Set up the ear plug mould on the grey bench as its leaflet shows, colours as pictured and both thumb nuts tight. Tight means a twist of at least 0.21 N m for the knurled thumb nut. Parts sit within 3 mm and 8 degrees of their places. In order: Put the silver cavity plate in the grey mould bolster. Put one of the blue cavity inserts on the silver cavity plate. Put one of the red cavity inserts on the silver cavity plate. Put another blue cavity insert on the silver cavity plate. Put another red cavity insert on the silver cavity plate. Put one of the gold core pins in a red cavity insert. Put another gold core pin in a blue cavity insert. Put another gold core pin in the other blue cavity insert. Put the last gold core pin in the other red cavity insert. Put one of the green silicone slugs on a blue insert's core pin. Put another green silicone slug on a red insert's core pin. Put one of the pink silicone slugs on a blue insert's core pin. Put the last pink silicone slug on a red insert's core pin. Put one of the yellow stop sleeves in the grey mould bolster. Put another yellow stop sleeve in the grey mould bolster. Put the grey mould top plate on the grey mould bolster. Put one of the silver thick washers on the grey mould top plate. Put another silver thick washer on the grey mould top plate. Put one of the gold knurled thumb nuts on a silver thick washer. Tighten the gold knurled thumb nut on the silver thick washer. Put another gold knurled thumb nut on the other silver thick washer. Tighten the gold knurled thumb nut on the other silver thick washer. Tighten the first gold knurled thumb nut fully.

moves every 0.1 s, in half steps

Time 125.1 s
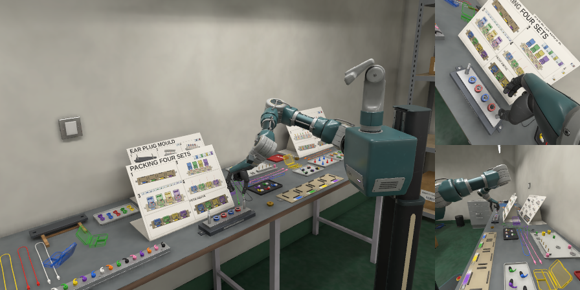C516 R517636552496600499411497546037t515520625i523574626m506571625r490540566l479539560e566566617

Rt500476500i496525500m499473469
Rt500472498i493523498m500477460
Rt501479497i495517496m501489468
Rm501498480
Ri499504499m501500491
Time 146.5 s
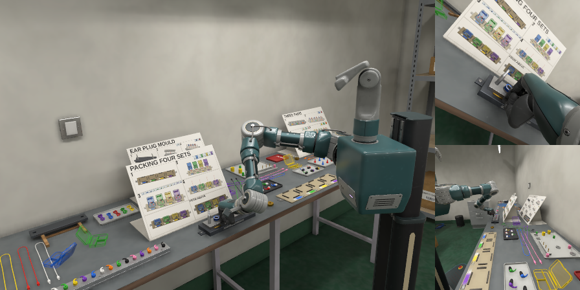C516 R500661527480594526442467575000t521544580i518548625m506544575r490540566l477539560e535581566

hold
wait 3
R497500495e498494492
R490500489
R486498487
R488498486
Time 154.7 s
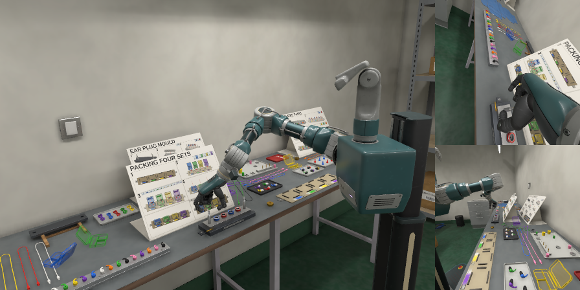C516 R489641518501600500401501488031t516515608i516580613m506544575r490540566l478539560e550571592

R497504499500422500500t500510497i501491491
R496504497500420500500t501511499i501490497
R497506499500422500500t501510499i501490499
R497502499498422501500i501488500
R497502499498424501500i501495500
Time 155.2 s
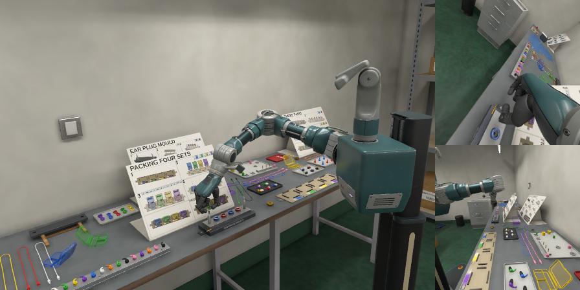C516 R488642518501600501430501428009t517529606i517565608m506544574r490540566l478539560e554576598

R496502497498422501500t501502500i501495500e492556502
R496504497500422500500t500495500i500498499
R497504499500420500500t500498499i501495498m500500498r500501498l501500498
R497502499500420500500t500501500i500499500m499500500r500501500l501500500
R497506499500420500500
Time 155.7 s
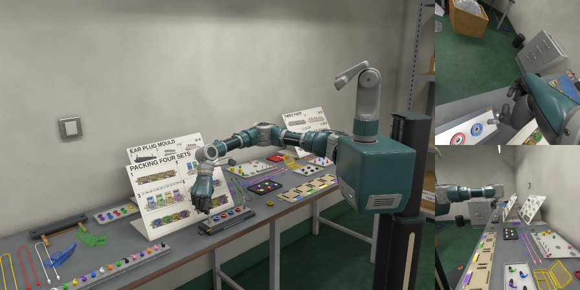C516 R486643518500600500491500400008t517529606i518561607m506544574r490540565l479539559e549588594

R498510496500420500500t500504501m500500501r500500501l500500501e457526443
R499526498500420500500t500501500i500498500e457526435
R499540498500422500500t500501500i499500500e458528427
R502556499500432500500t500501500e465528433
R501556497501446502500i500501500e471528441
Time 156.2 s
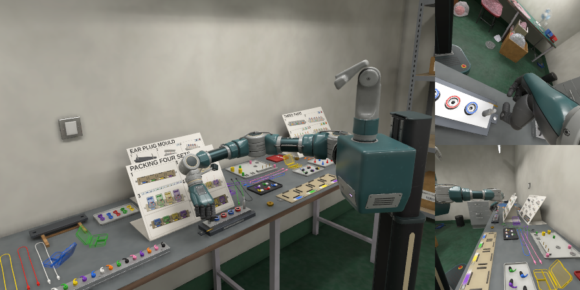C516 R486653518501600499553499415005t517532606i518561608m506544574r490540566l479539560e539595579

R502552499503468501500e483526459
R502544499
R502528499
hold
hold
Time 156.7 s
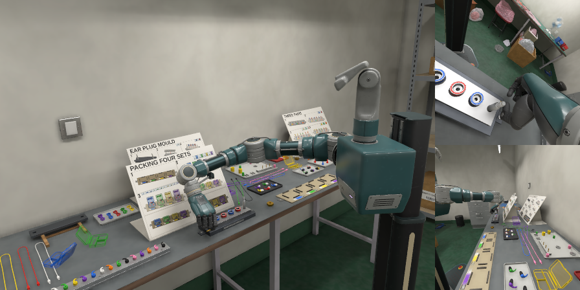C516 R486661518501600500561500420005t517532606i518562608m506544574r490540566l479539560e537599574

hold
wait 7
R500506500498498501500
R499516503
R499522503
R500518500501500502500
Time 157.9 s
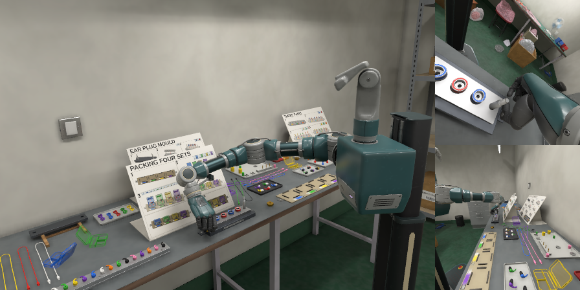C516 R485663518500600499561499421005t517532606i518562608m506544574r490540566l479539560e537601573

R504514498
R504510498
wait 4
Ri499500501
hold
hold
R502500499
Ri499501501
R502498499i499501502
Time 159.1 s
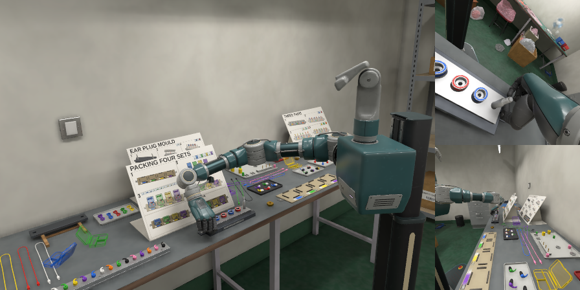C516 R485665518500600500561500421005t517532606i518561607m506544574r490540566l479539560e537602573

hold
hold
hold
Rt500503500i500497500
Rt500505500i501494500
hold
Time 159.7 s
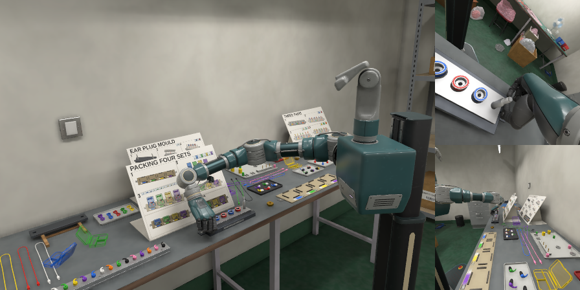C516 R485665518500600500561500421001t517535606i518559608m506544574r490540566l479539560e537602573

Ri501495500
Ri500495500
Rt500501500i500495500
Rt500502500
Rt500501500i500499500
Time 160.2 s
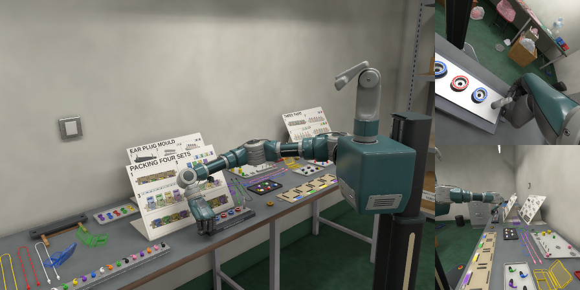C516 R485665518500600500561500421000t517538607i519552608m506543574r490540566l479539560e537602573

Rt500502498i500498498r500500499
Rt501504497i501496497m500500497r500500497l501500498
hold
R503496496i501495498m500500497r500500497l501501497
R503490496t500505497m500500497r500500497
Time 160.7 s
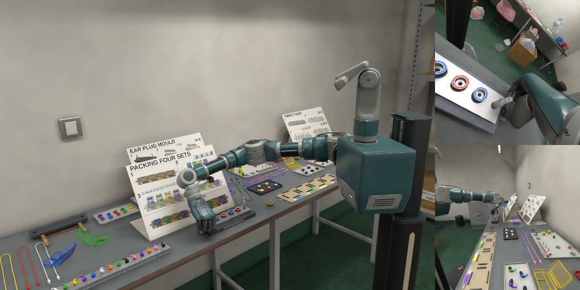C516 R485665518500600500561500421000t518538606i519552607m506544571r490540563l479539557e537602573

R504484498m500500497l501500497
R504482498m500500497r500500497l500500498
R504480495
R504478495m500500497r500501497l500500498
R504472498
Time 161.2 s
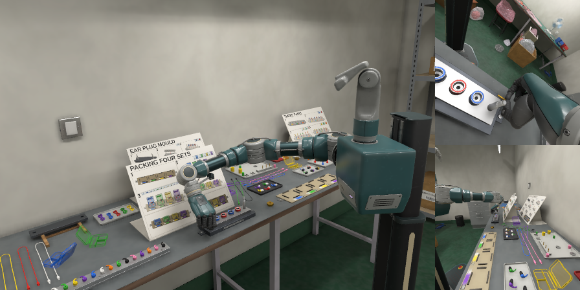C516 R485661518499600500561500421000t518538606i519551608m507544567r490540559l479540554e538600574

R502468499m500500497r500501497l500501498
R502476499
Rm500501498r500501498l500501499
hold
Rm500501498r500501499l500501499
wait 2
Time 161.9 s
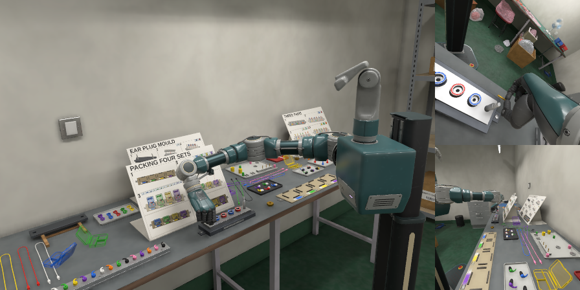C516 R485656518500600500561500421000t518538606i519551608m507545562r490542556l478542551e538598574

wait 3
R504472498e496482497
R504444500e499470503
R508426507497504506500e509462527
R515434517490508512500
R523456531486516521500
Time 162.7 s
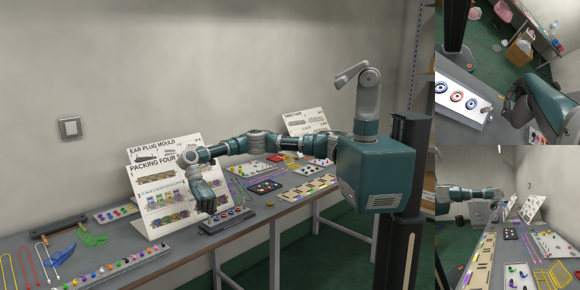C516 R486644519496600497559500419000t518538606i519551608m507545562r490542556l478542551e540592580

R528482542483520527500
R533500546480522531500
R534502543481522533500
R533502541484522533500
R532502540485522535500
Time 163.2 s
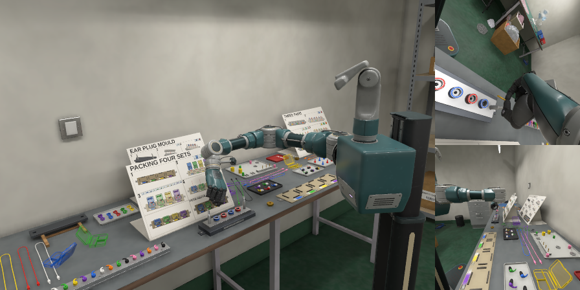C516 R492642530468594485543501410000t518538606i519551608m507545562r490542556l478542551e560594605

R531508538485520535500
R529514534484518538500
R521528523485512540500
R513540511487506540500e562516528
R506542503492502529500e538510516
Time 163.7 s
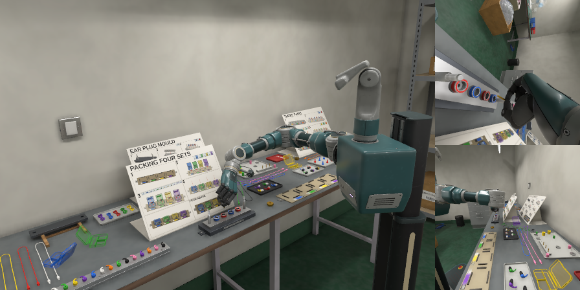C516 R497647538437575480530500405000t518538606i519552608m507545562r490542556l478542551e581598619

R504534500497500515500
R504518498
hold
hold
hold
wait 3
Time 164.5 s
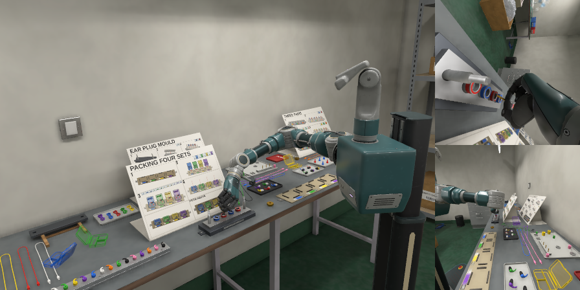C516 R497651538432571479530500405000t518538606i519552608m507545562r490542556l478542551e583599619

R501504497498500501500
R499510498
R499514498
R502510499
R507504501
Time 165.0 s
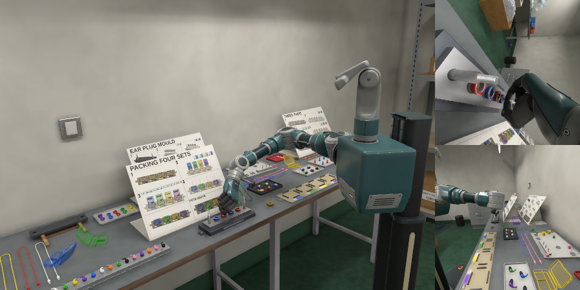C516 R497654538432570478530500405000t518538606i519552608m507545562r490542556l478542551e583600619

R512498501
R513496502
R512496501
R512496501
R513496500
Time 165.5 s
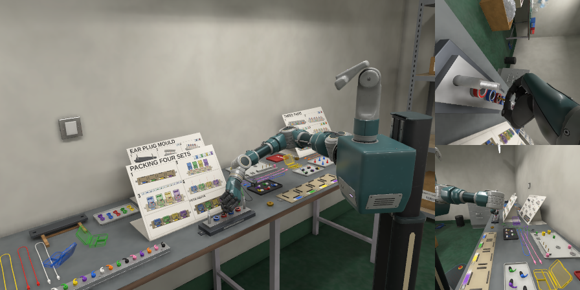C516 R499653539432570478530500405000t517538606i519552608m507545562r490542556l478542551e585600620

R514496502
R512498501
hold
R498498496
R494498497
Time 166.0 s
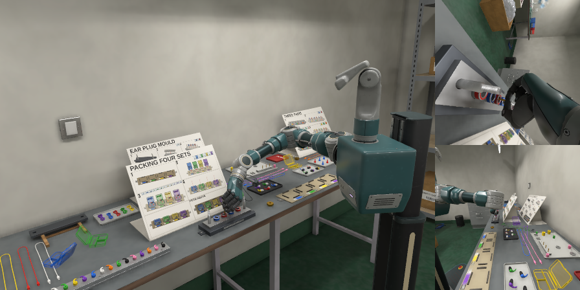C516 R500653539432570478530500405000t517538606i519552608m507545562r490542556l478542551e587599621

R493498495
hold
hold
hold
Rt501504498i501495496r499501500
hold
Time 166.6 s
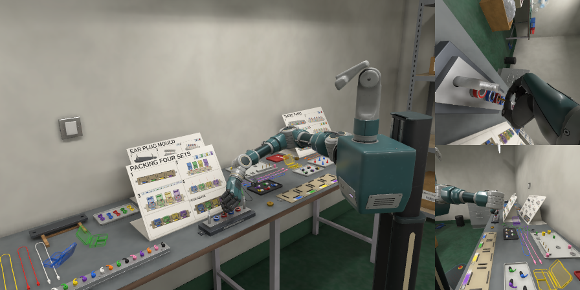C516 R499653539432570478530500405000t517538606i519552608m507545562r490542556l478542551e586600620

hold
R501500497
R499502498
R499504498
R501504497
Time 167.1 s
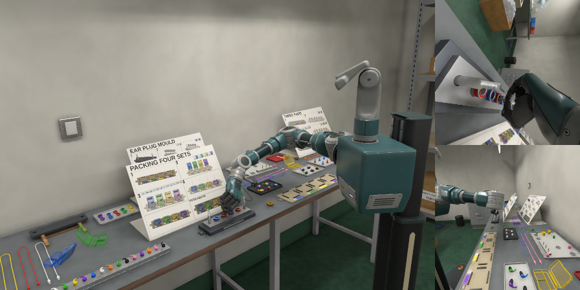C516 R499653539432570478530500405000t517538606i519552608m507545562r489543556l478542551e585600620

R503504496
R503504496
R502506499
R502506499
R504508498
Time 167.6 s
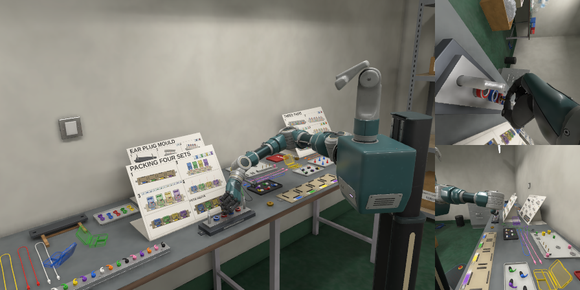C516 R499655539432570478530500405000t517538606i519552608m507545562r489543556l478542551e585600620

R504508498
hold
hold
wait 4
Rt501502499i501497498
Rt499500500i500499500
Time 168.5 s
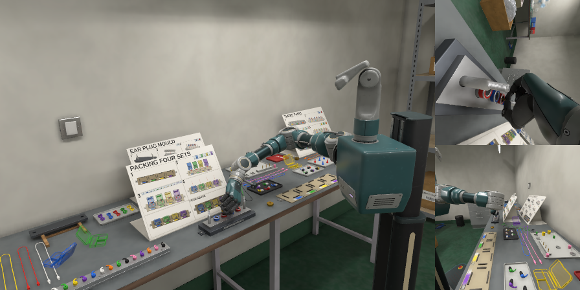C516 R499655539432570478530500405000t517538606i519552608m507545562r489543556l478542551e585601620

Rt500499500i500501500
Rt500498500i499502500
Rt501497500i500503500
Rt500494501i499509500m500499504r500499502l500499501
Rt500494501i499509500m500499506r500500504l500499503
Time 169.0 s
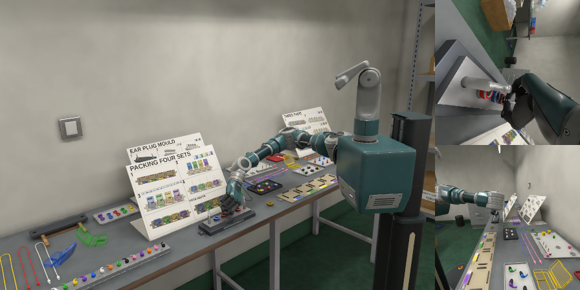C516 R499656539432570478530500405001t517534606i519556608m507545563r490543556l478541551e585601620

Rt500497500m500500507r500499504
Rm500500506r500498506l501498506
Rm500500506l501499503
Rr500500503l500500503
Rr500500502l501500502
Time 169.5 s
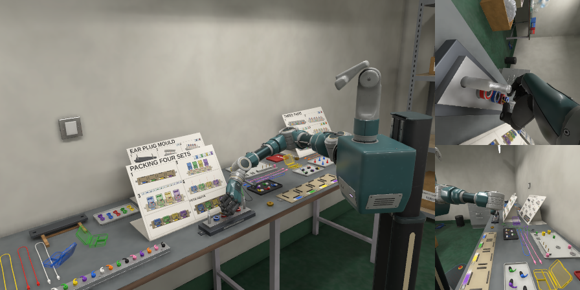C516 R499656539432570478530500405006t517531606i518562608m507544573r490541564l478540557e585601620

Rr500500502
hold
R503494496l500500501
R504486498r500500501
R502480499500502500500
R501478497501504497500
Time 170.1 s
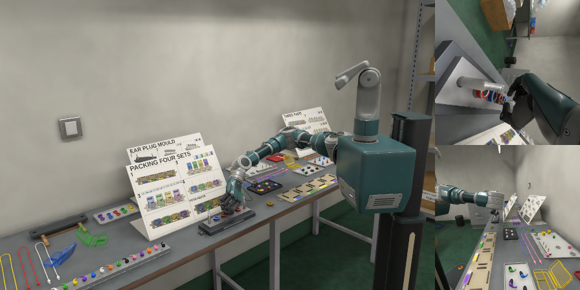C516 R499654539432570479530500404006t517531606i518563608m507544574r490541566l478539559e585600620

R500480496503510489500
R500480496505518479500
R499478494507526469500
R499476494506532463500
R496474493504538460500
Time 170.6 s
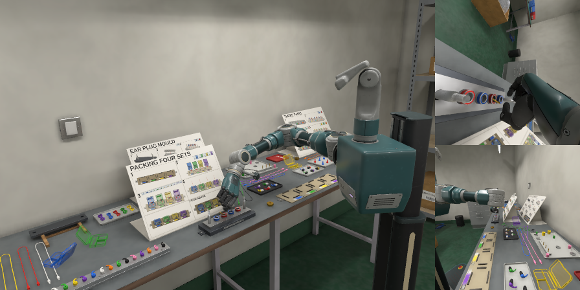C516 R499649539445583492513499401006t517531606i518563608m507544574r490541566l478539559e581596619

R495474496502540456500e466474486
R495472496499538455500
R496472497496538457500
R496474497492536459500
R497476499491536462500
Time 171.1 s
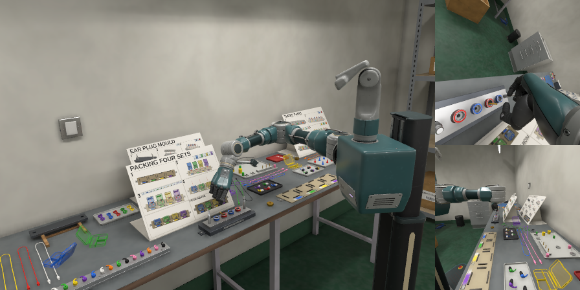C516 R499643539479598503479499402006t517531606i518563608m507544574r490541566l478539559e573591615

R497478499491530466500
R499484498493524474500
R499490498493516483500
hold
R502498499
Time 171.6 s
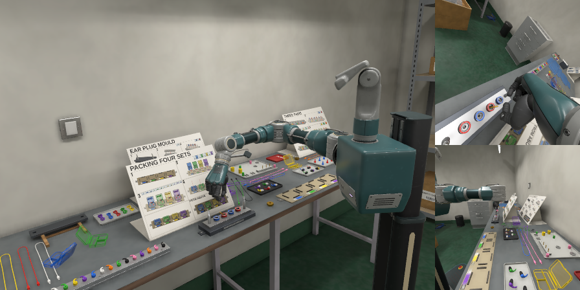C516 R499640539500600499462499408006t517531606i518563608m507544574r490541566l478539559e570590613

hold
hold
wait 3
R499508498500486500500
R497518499500472500500
R495528498502462499500
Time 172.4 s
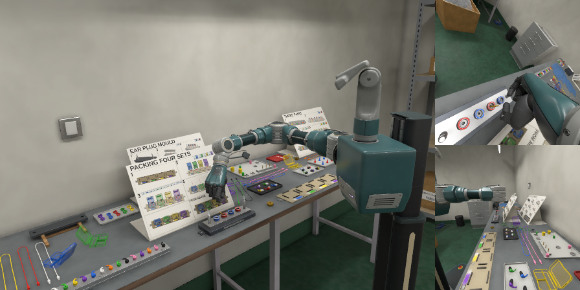C516 R498643539500600500473499404006t517531606i518563608m507544574r490541566l478539559e568591612

R495528498502458499500e468510478
R495528498502458499500
R496528500500460500500
R497532499500470500500
R500532500500484500500
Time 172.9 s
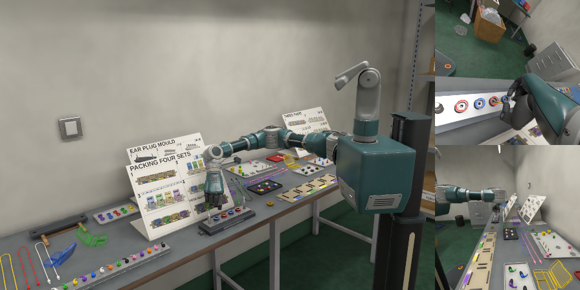C516 R497651539500600500505500400006t517531606i518563608m507544574r490541566l478539559e561595606

R502520499
hold
R503500496501500502500
hold
hold
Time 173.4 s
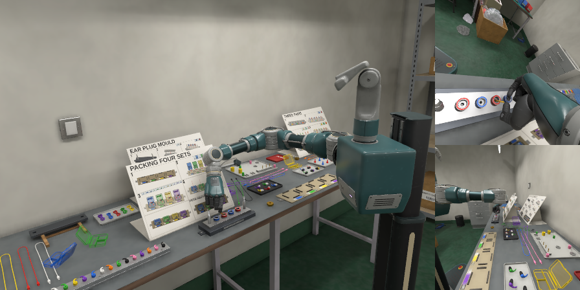C516 R497653539500600500506500400006t517531606i518563608m507544574r490541566l478539559e561596606

hold
R502498499
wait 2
R502502499500494500500
R499508498500488500500
R498512496500486500500
R500514496500488500500
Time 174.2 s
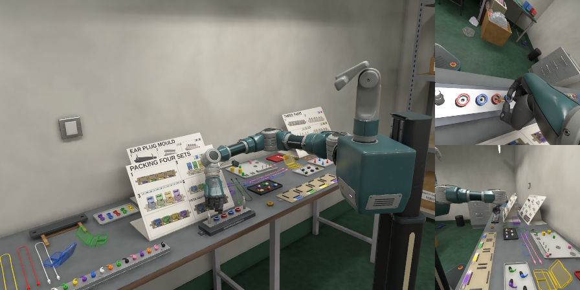C516 R496654539500600500513500401006t517531606i518563608m507544574r490541566l478539559e559597605

R502514499
R502512499
R502506499
hold
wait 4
Rt500505500i500495500
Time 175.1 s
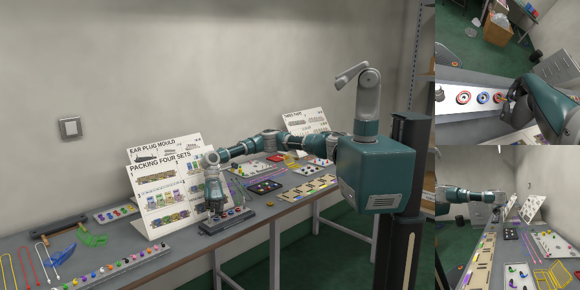C516 R496657539500600500515500401006t517531606i518563608m507544574r490541566l478539559e559598604

R504500498
Ri500495500
Ri501495500
Ri501495500
Rt500501500i501495499
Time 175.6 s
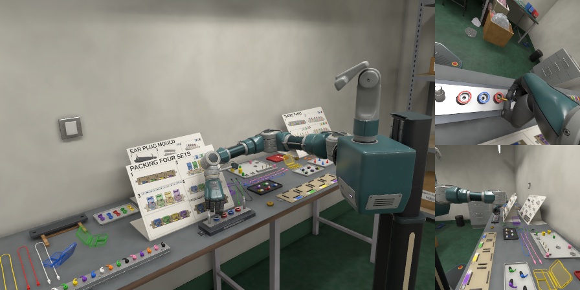C516 R496657539500600500515500401000t517536606i519555608m507544574r490541566l478539559e559598604

Rt500502500i500496499
Rt500503500
Rt500499500i499500500
Rt501501499i501498499r500500499
Rt501503498i501496498m500500497r500500497l501500498
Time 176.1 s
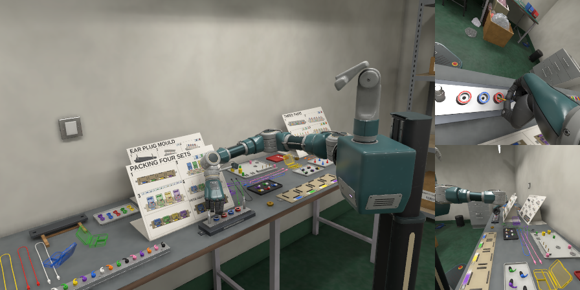C516 R496657539500600500515500401000t517537606i519552608m507544574r490541566l478539559e559598604

hold
R502500499t500504498m500500497r500500497l501500497
Ri500496498m500500497r500500497
Rt501505498m500500497l500500498
Ri501495497m500500497r500500497l500500498
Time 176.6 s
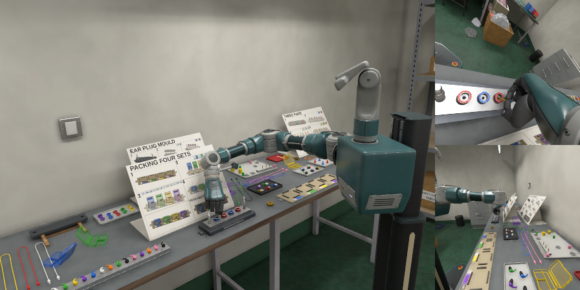C516 R496657539500600500515500401000t517538606i519552608m507544569r490540562l479539556e559598604

Rt501506497i501494496m500500497l500501498
hold
Rm500500497r500501497l501501498
hold
Rm500501497l500501498
Rt501503499i501496498r500501498
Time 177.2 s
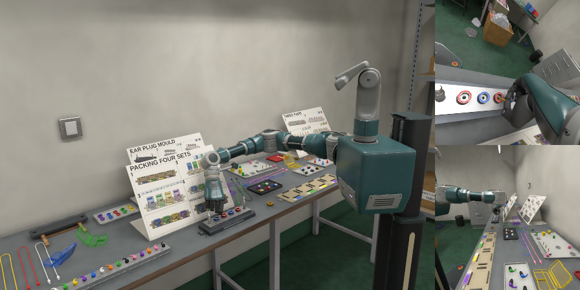C516 R496657539500600500515500401000t517538606i519552608m507544564r490541558l479541552e559598604

R501496497t500502499i500497498m500500501r500501500
R502494499i501497498r500501501l500500501
R504490498t501503499
R508490498t500503499m500500502r500500501
R511490499l501499501
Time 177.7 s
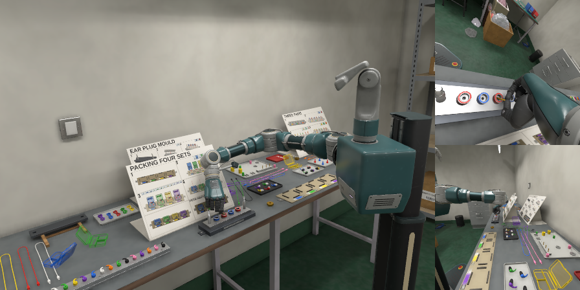C516 R497655539500600500515500401000t518538606i520552608m507544565r490542558l478541553e559598604

R512492498r500500501
R511492499
R511494499
R512494498
R512494498
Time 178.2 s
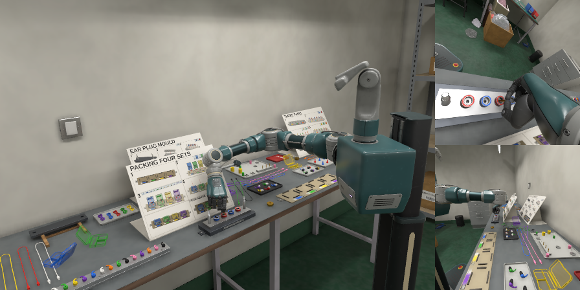C516 R499654540500600500515500401000t517538606i520551608m507544566r490542559l479540553e561597606

R512496498e505492504
R513498500
R513498500
R512498501
R508498498
